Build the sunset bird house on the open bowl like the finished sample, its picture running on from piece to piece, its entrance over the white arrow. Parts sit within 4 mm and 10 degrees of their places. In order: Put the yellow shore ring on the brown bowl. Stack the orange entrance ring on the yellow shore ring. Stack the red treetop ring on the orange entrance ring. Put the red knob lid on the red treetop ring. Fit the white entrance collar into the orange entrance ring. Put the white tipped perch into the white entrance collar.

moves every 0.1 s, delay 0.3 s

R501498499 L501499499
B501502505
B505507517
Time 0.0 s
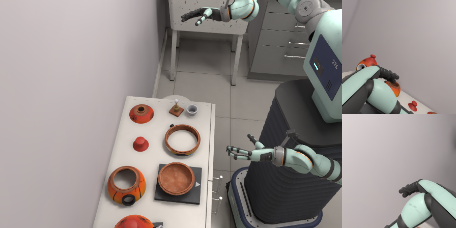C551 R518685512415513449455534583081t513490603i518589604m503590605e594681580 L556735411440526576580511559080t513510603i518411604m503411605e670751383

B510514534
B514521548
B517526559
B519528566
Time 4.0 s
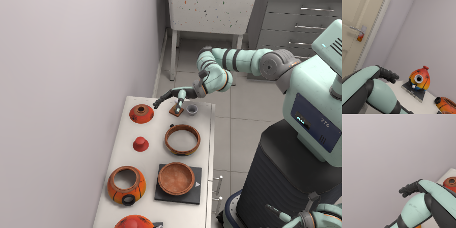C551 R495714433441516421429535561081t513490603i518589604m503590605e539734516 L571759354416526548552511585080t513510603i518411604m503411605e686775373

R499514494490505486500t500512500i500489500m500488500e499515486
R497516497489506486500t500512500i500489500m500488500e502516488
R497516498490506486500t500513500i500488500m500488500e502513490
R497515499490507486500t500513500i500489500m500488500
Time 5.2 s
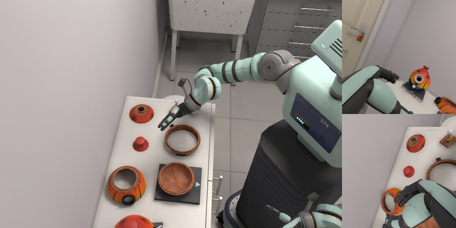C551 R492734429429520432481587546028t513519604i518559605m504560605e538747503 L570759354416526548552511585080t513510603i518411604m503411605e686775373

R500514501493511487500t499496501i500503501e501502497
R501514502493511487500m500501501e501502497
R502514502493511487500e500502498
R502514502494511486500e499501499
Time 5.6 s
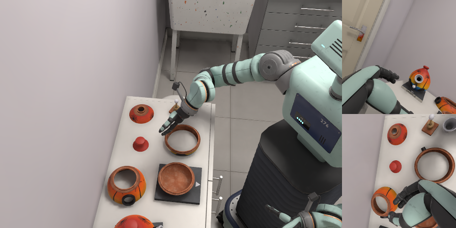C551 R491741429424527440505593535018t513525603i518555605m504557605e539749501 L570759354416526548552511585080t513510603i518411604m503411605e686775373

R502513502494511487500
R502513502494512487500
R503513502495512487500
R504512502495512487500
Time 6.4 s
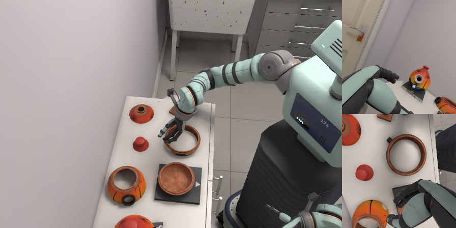C551 R492755432421549462550586507024t512521604i518557606m503558605e539749501 L571759354416526548552511585080t513510603i518411604m503411605e686775373

R506510503497513487500e500500499 L501499500
R506509502497513487500
R506509502497513488500
R506509502498513488500
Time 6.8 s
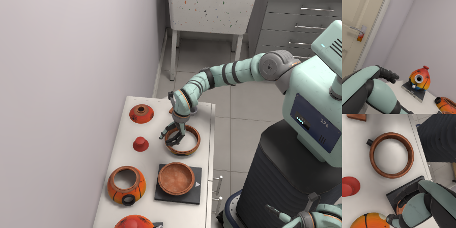C551 R494761433425561474565575490024t512521604i518557606m503558605e539749501 L570759354416526548552511585080t513510603i518411604m503411605e686775373

R507508502498514488500
R507507502499514488500
R507507502499513487500
R507506501499513487500
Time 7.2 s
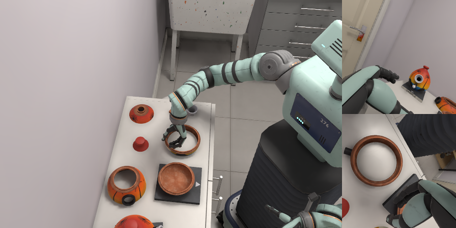C551 R496766434434574485574561473024t512521604i518557606m503558605e538748502 L570759354416526548552511585080t513510603i518411604m503411605e686775373

R507506502499514488500e499500499
R507505502500514488500e500500499
R507505501500514488500
R507504500500514488500
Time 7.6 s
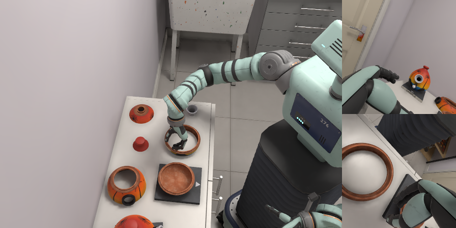C551 R499770435447585496577546456024t512521604i518557606m503558605e537746503 L570759354416526548552511585080t513510603i518411604m503411605e686775373

R507504501501514488500
R507503501501514488500
R507502501501514488500
R507501500501514488500
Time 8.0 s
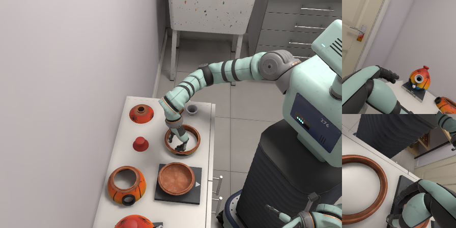C551 R503773436464593506573532439024t512521604i518557606m503558605e537745503 L570759354416526548552511585080t513510603i518411604m503411605e686775373

R507501500502513488500
R506501500502513488500
R506501499502514488500
R506500499503514487500
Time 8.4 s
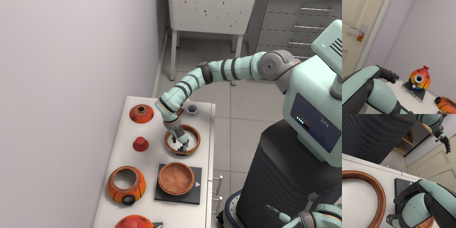C551 R506775436484598513563520425024t512521604i518557606m503558605e536743504 L570759354416526548552511585080t513510603i518411604m503411605e686775373

R506499499503513487500e499500499
R506498499503513488500
R505498499503513488500
R504498499503513488500
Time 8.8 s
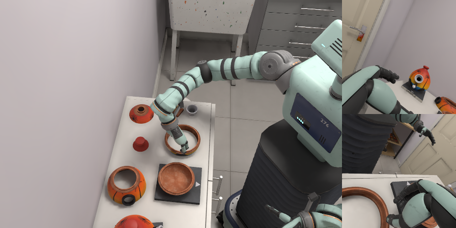C551 R509776436507598518549512414024t512521604i518557606m503558605e535742504 L570759354416526548552511585080t513510603i518411604m503411605e686775373

R504499498503513488500
R504500498504513488500
R504502498504513488500
R503511499503510491500
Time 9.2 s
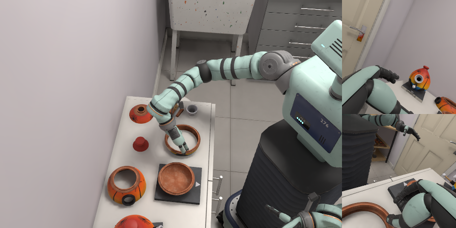C551 R511775436529594518533508406024t512521604i518557606m503558605e535741504 L570759354416526548552511585080t513510603i518411604m503411605e686775373

R502517500502506494500
R502511500501503497500
hold
R501499500
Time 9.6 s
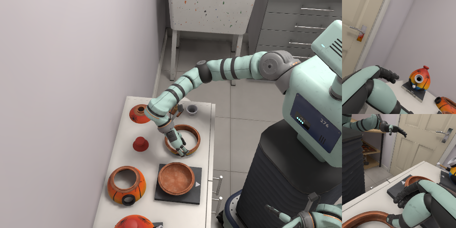C551 R513779435546587516518509402024t512521604i518557606m503558605e535741504 L570759354416526548552511585080t513510603i518411604m503411605e686775373

hold
R501499500
R502505500
R502511500
R502513500
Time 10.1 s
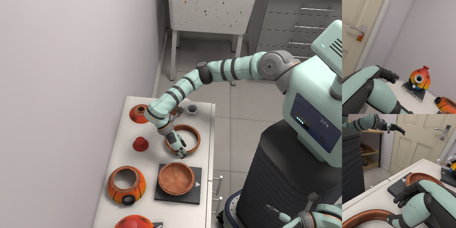C551 R513781435548586516517509402024t512521604i518557606m503558605e535743503 L570759354416526548552511585080t513510603i518411604m503411605e686775373

R502512500
R502510500
R501507500
R501504500
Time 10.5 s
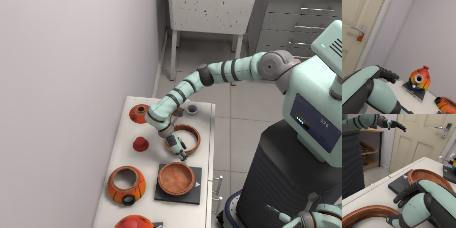C551 R513786435548586516517509402024t512521604i518557606m503558605e537745502 L570759354416526548552511585080t513510603i518411604m503411605e686775373

R501502500
R501501500
hold
hold
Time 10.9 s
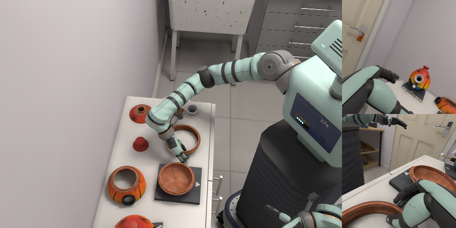C551 R514790435548586516517509402024t512521604i518557606m503558605e537747502 L570759354416526548552511585080t513510603i518411604m503411605e686775373

hold
R501498500
hold
R502497500
R502496500
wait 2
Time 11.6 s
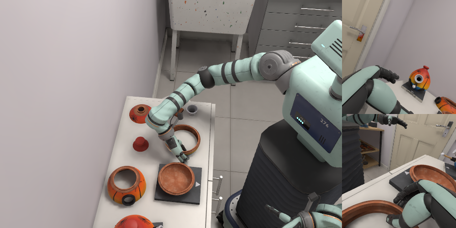C551 R514790435548586516517509402024t512521604i518557606m503558605e538747501 L570759354416526548552511585080t513510603i518411604m503411605e686775373

hold
Rt500511500i500490500m500489500
Rt502520497i500485497m500484496
Ri500484496m500484495
Rt502513497
Rt503518494i499486494m501490494
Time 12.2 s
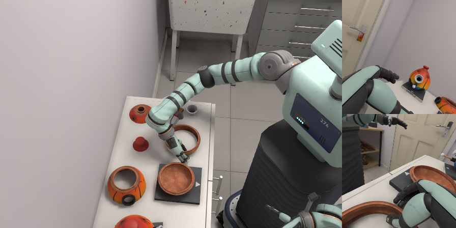C551 R514790435548586516517509402021t512522604i518556606m503556606e538747502 L570759354416526548552511585080t513510603i518411604m503411605e686775373

Rt504526490i498483492m501487492
Rt505531485i498482491m501484489
Rt505532484i498482490m500483488
Ri500481489m500483487
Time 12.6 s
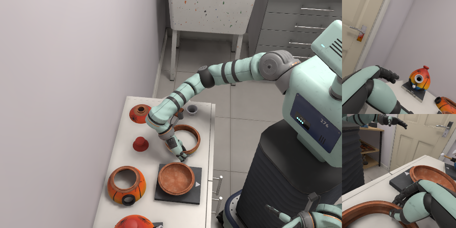C551 R514790435548586516517509402001t513532604i519546604m503545603e538747502 L570759354416526548552511585080t513510603i518411604m503411605e686775373

Ri501481489m501483487
hold
hold
R501495500
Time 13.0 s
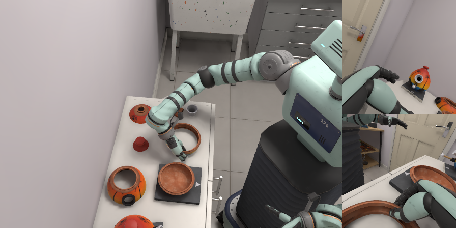C551 R514790435548586516517509402000t513533605i515545604m504543602e538747502 L570759354416526548552511585080t513510603i518411604m503411605e686775373

R501491500
R501487500
R501483500e498496501
R501479499
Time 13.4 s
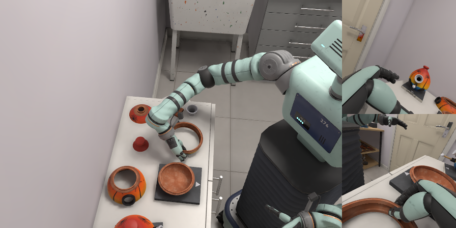C551 R514789435548586516517509402000t515532605i515545604m503542601e538747502 L570759354416526548552511585080t513510603i518411604m503411605e686775373

R501477499
R501478500
R501481501
R501488500
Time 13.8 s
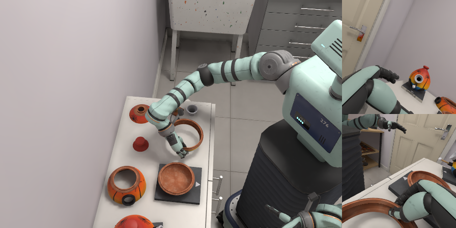C551 R514783435548586516516509402000t515532605i515545604m503542601e537745503 L570759354416526548552511585080t513510603i518411604m503411605e686775373

hold
hold
hold
hold
